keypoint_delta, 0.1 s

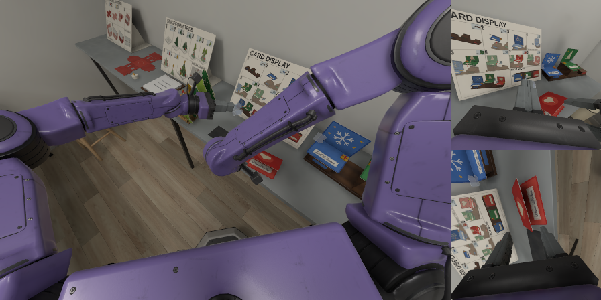R 83 460 290, 44 75 50, -50 66 -57, 58. L 18 374 446, 93 27 24, 27 -6 -96, 0. Base. Camera 575, 0 83 56, 100 0 0

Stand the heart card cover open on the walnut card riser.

R497526489506461520529479526 L503494503499506498496506507 B500500500
